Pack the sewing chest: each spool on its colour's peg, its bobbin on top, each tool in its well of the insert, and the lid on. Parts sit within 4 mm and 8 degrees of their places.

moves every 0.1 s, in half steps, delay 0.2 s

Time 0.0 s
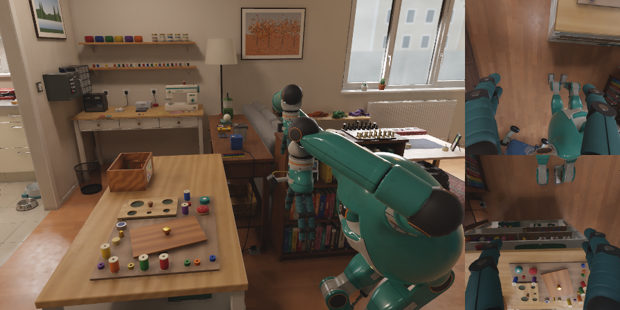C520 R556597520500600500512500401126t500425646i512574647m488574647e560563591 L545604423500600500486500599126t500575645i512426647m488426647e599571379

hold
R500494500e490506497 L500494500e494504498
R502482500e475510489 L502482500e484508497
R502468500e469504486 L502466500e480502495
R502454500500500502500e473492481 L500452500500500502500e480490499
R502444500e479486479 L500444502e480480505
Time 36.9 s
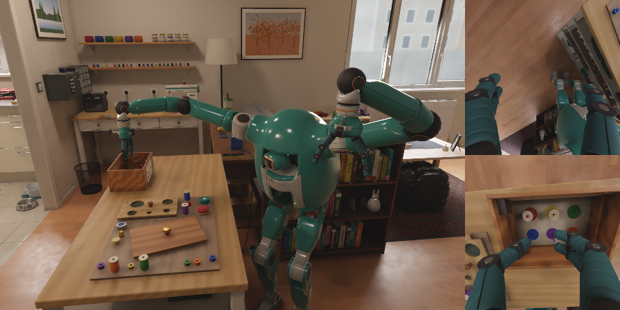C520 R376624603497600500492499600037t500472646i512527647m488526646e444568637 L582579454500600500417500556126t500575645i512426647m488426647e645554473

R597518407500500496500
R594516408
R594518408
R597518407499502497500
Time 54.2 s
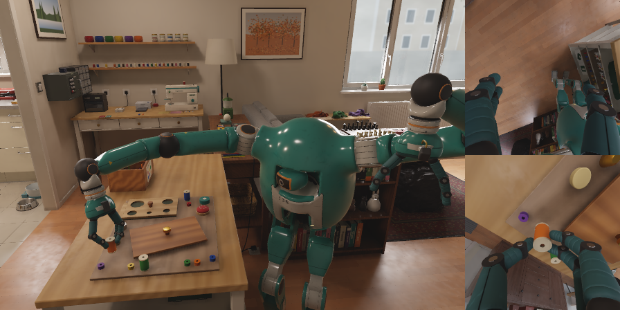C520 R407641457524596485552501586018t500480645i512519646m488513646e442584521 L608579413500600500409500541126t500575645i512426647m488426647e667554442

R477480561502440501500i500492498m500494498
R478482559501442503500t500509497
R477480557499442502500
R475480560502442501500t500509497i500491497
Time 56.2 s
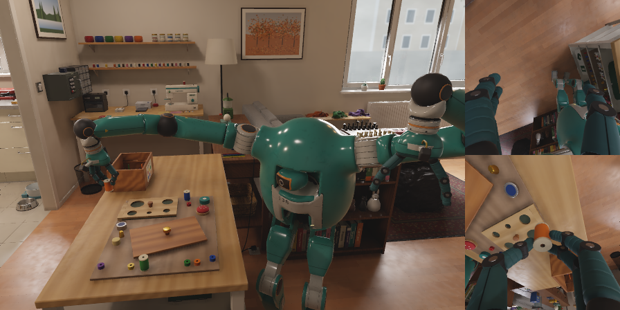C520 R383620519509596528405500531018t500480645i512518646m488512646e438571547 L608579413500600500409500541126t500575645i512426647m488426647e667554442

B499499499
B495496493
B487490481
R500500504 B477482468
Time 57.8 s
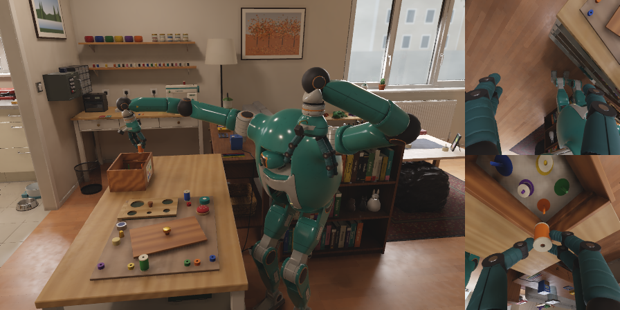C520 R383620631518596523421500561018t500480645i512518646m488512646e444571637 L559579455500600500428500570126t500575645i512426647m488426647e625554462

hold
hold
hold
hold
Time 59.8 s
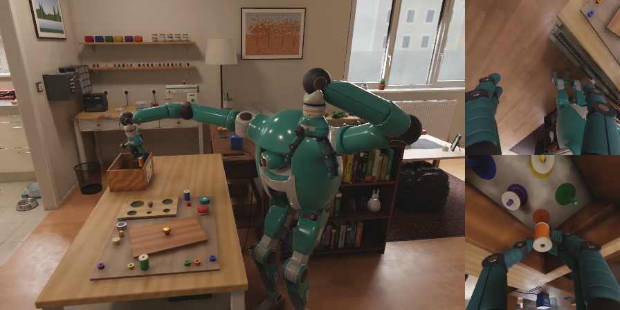C520 R382639632515596522421499561018t500480645i512518646m488512646e444576642 L559579454500600500428500569126t500575645i512426647m488426647e625554462

R500502500
R500516500
R498532500
R498542500
R500544500
R500538498
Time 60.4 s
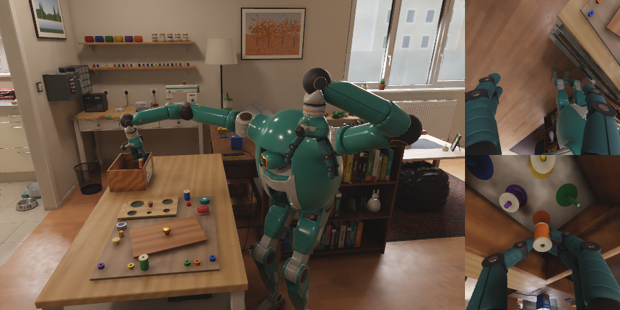C520 R382642632515597522421499561018t500480645i512518646m488512646e444578642 L560579454500600500428500569126t500575645i512426647m488426647e625554462

R500530500
R500516500
hold
hold
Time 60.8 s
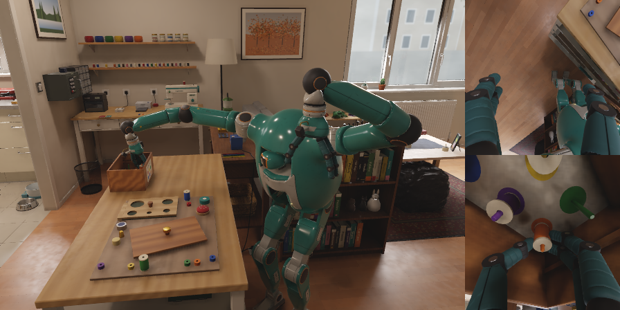C520 R382650632515596522421499561018t500480645i512518646m488512646e444581641 L559579454500600500428500569126t500575645i512426647m488426647e625554462

Rt500504499i500495498m500497499
Rt500499500i500499500m500499500
Rt500499500i500502500m500502500
R500498500t500498500i500503500m500503500
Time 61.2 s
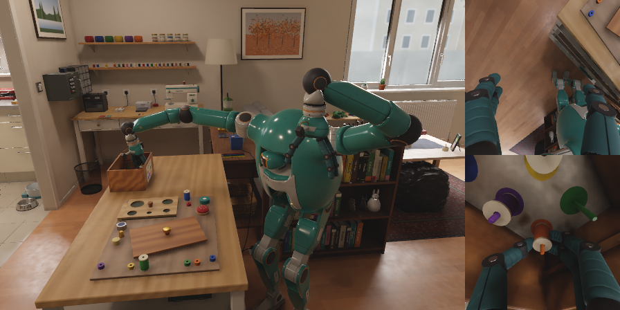C520 R382651632515596522421499561018t500479645i512518646m488512646e444581641 L559579454500600500428500569126t500575645i512426647m488426647e625554462

R500478500t500498500i500503500m500503500
R500454500
R500426500i500501500
R505408497
R520402482500506500500m500506500
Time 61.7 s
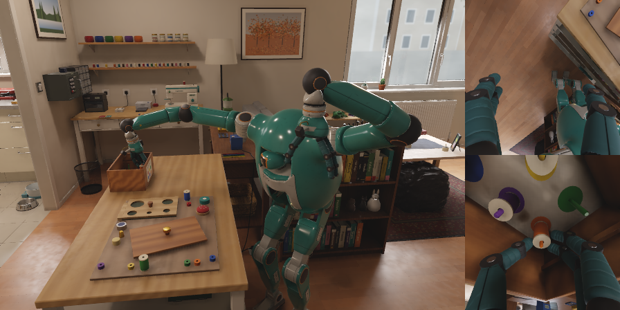C520 R382646632515597522421499561024t500477645i512521646m488515646e444579642 L559579454500600500428500569126t500575645i512426647m488426647e625554462

R539412461500514498500t500501500
R560450437500526498500
R576488418500538498500
R583510413501548496500m500501500
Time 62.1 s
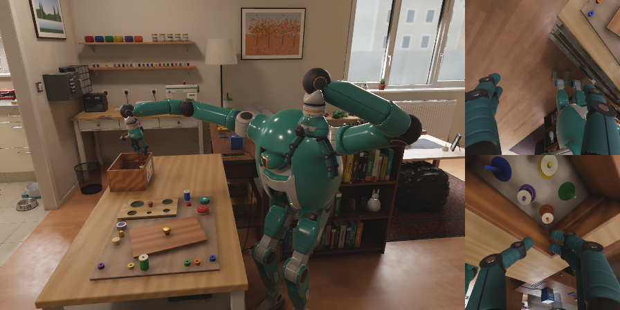C520 R386626627516597521424498565027t500477645i512522646m488519646e446572644 L559579454500600500428500569126t500575645i512426647m488426647e625554462

R584518411499552496500t500499500i500501500e506492509
R584520409499554496500m500501500e505490505
R586520408499554496500
R586520410499554496500
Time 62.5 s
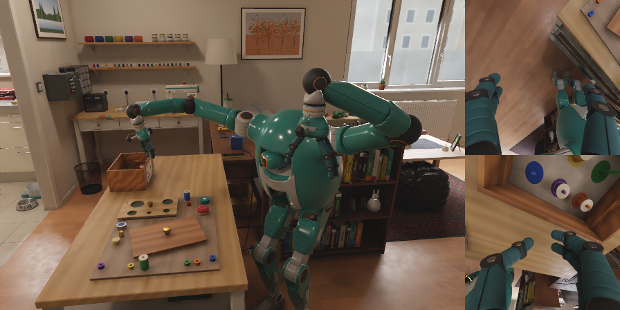C520 R404626609522596515448498586027t500477645i512522646m488522646e448570648 L559579454500600500428500569126t500575645i512426647m488426647e625554462

R586520412497554495500
R586520410497554495500
R586520410498554498500
R584520411498552498500
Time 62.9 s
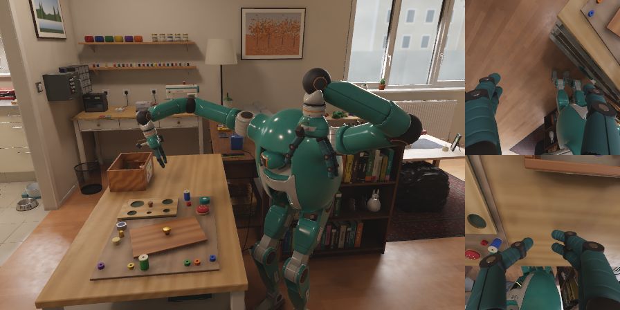C520 R422630589527596505486499599029t500476645i512522646m488522646e448569648 L559579454500600500428500569126t500575645i512426647m488426647e625554462

R583518413499550496500
R576520420499538496500e488502469
R565520432498526498500
R547524450500514500500
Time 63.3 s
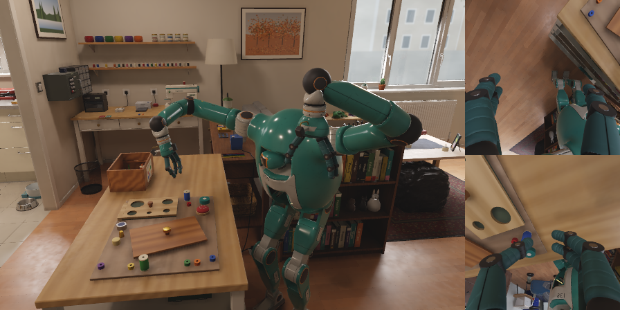C520 R441634570528596494524499597029t500476645i512522646m488522646e446571644 L560579454500600500428500569126t500575645i512426647m488426647e625554462

R527528469500506500500
R511520486
hold
R500500500
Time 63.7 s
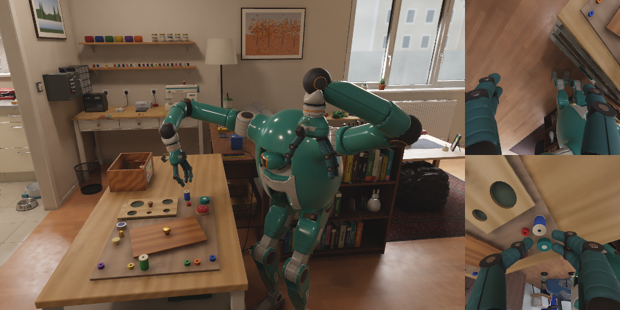C520 R451640558527596490536499593029t500476645i512522646m488522646e444572637 L560579454500600500428500569126t500575645i512426647m488426647e625554462

hold
R500502500t500496500i500504500m500504500
R501512496498500500500
R502526492
R502538492
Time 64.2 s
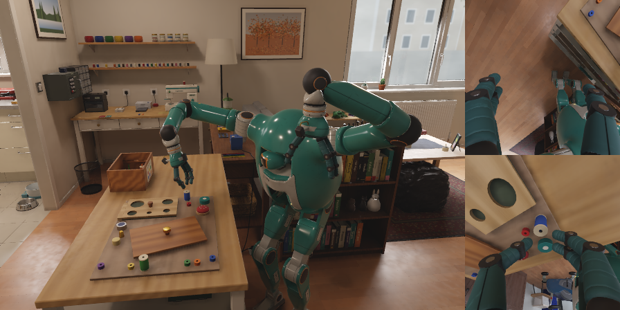C520 R452641558527596490536500593032t500474645i512524646m488524646e444572637 L559579454500600500428500569126t500575645i512426647m488426647e625554461

R501540496
R500534498
R500524500
R500512500
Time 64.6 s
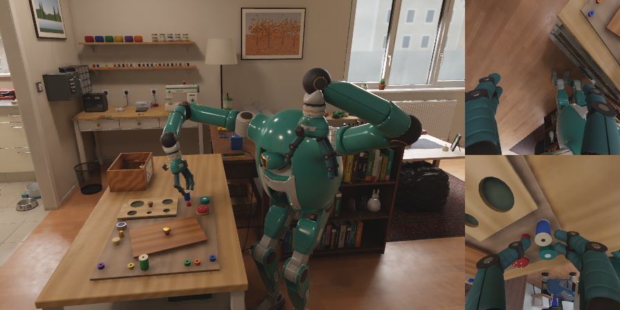C520 R452649556528596489536500593036t500472645i512526647m488526646e443575635 L559579454500600500428500569126t500575645i512426647m488426647e625554461

R500504500
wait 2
Rt500504500i500495500m500495500
hold
Rt500504500i500495500m500495500
